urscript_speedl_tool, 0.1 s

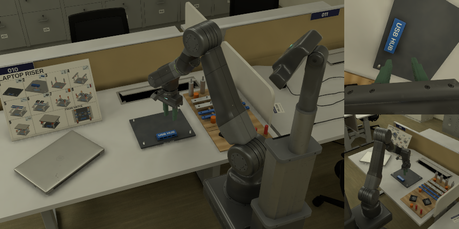R -30 1114 1449, 0 100 0, -74 0 68, 41. Base. Camera 1213, -1 61 79, 100 2 0

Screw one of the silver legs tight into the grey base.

speedl(in_tool([-0.263, 0.039, -0.098, -0.01, 0.02, -1.88]), a=5)
rq_move(160)
set_base([0.000, 0.000, 0.00])
